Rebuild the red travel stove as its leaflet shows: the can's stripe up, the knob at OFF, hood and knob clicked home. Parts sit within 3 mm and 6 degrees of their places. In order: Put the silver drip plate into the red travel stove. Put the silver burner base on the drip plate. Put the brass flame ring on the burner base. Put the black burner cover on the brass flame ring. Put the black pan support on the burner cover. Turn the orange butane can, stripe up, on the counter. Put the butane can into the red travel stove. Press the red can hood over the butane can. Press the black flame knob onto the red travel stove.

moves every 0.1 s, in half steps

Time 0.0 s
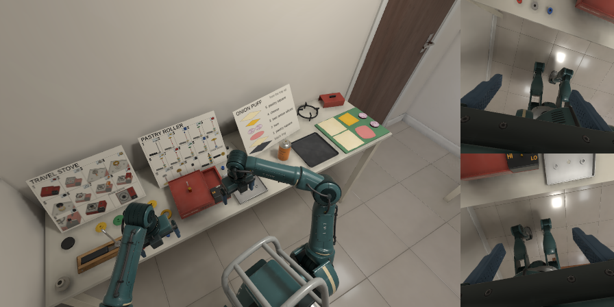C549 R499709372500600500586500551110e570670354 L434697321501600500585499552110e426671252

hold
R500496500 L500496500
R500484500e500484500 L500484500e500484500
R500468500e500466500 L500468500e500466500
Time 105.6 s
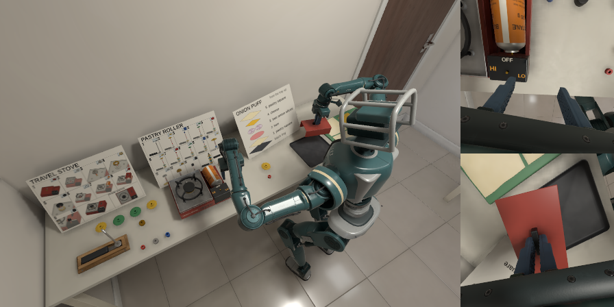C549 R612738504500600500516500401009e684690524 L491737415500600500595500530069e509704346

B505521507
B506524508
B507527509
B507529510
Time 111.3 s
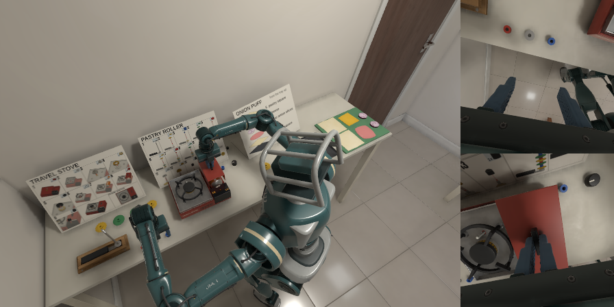C549 R465739432502600500590499543009e531692465 L418737340500600500588500548069e450704276

R503510501500498500500
R501508502
R500508500
R499508498
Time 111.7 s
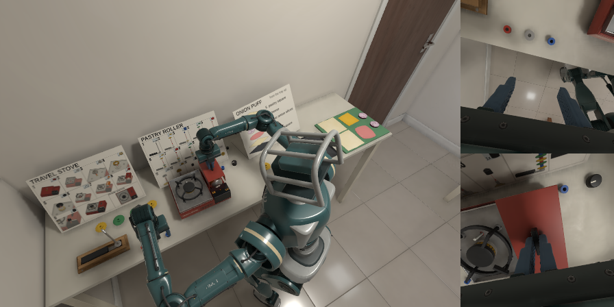C549 R465741432502600500590499544009e531693465 L418737340500600500588500548069e450704276

R500510500
R500510500
R500510500
R500510500
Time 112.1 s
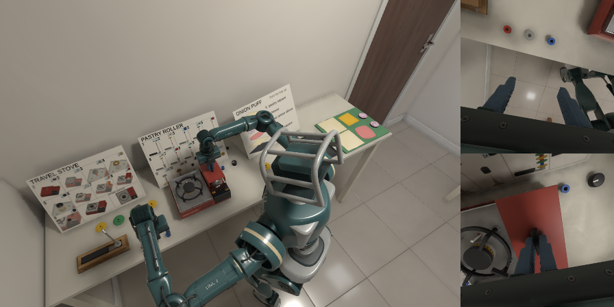C549 R465743432502600500590499544009e531695466 L418737340500600500588500548069e450704276

R500510500
R500512500
R500512500
R500510500
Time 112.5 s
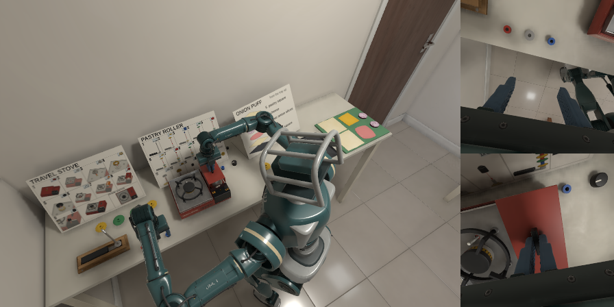C549 R465746432502600500590499544009e531696466 L418737340500600500588500548069e450704276

R500510500
R500510500
R500510500
R500510500
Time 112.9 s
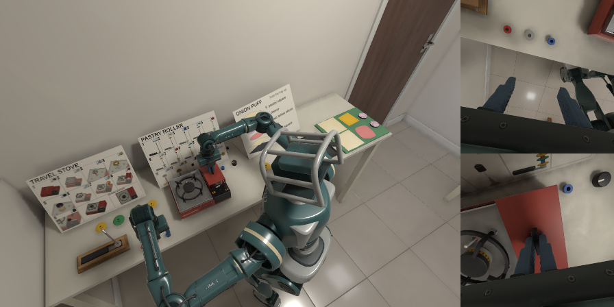C549 R465748432502600500590499544009e531697466 L418737340500600500588500548069e450704276

R500512500
R500512500
R500510500
R500510500
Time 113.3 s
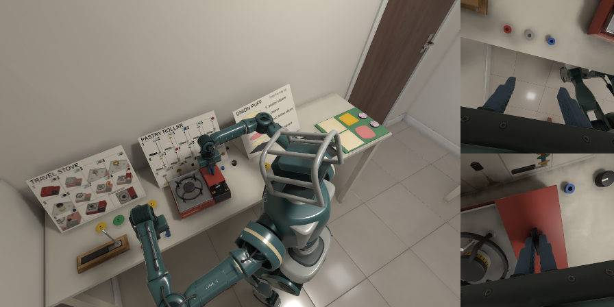C549 R465751432501600500590499544009e531698466 L418737340500600500588500548069e450704276

R500510500
R500500500
hold
hold
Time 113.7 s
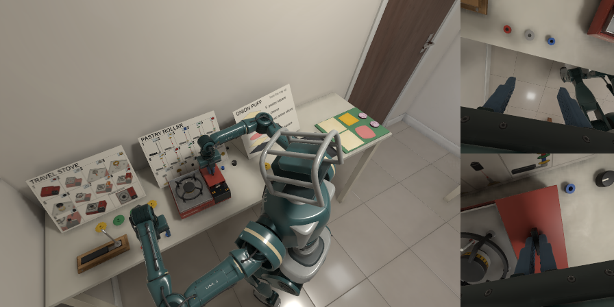C549 R465751431501600500590499544009e531698466 L418737340500600500588500548069e450704276

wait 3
R501504502
R501510502
R501514502
R501518502
R501522502
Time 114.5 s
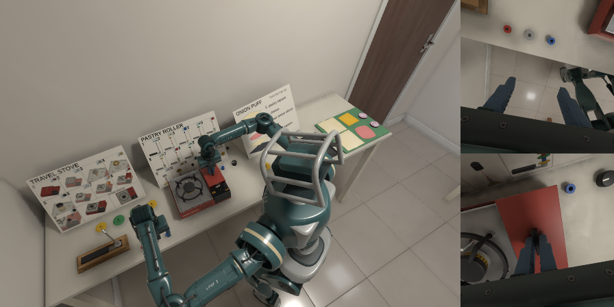C549 R465751431501600500590499544009e531698466 L419737340500600500588500548069e450704276

R501524502
hold
hold
R501514502
R501506502
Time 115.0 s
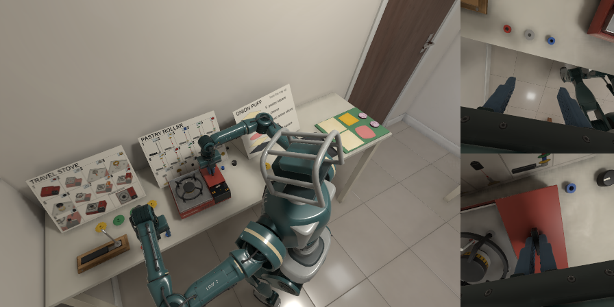C549 R465751431501600500590500544009e531699467 L419737340500600500588500548069e450704276

R501500502
R501496502
R501494502
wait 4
R500500500500500500500
hold
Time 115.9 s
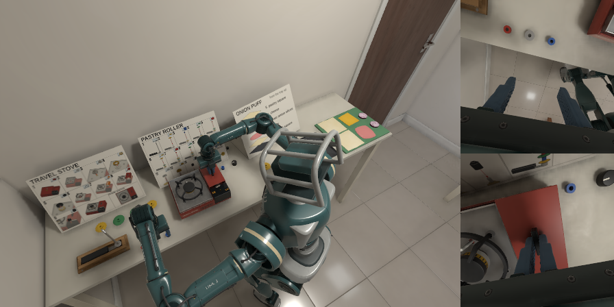C549 R465751431501600500590499544009e531698466 L418737340500600500588500548069e450704276

hold
hold
R500500500500500500513
hold
hold
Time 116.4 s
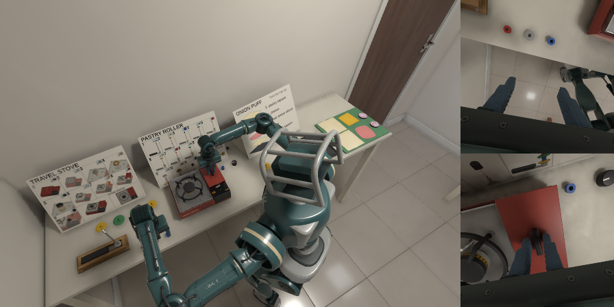C549 R465751431501600500590499544022e531699466 L418737340500600500588500548069e450704276

hold
R500492500
R503472501
R506460506
